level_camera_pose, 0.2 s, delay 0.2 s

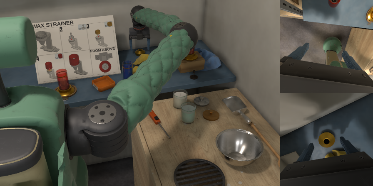R -27 789 1613, 0 100 8, 100 0 5, 87. L -678 528 991, 0 100 0, 99 0 10, 110. Base. Camera 829, -2 56 83, 100 4 0
R493697653500600508600500505087 L330632498500600500599500510110 B500500500

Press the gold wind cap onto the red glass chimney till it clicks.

R493703654499600509600500505087 L331632498
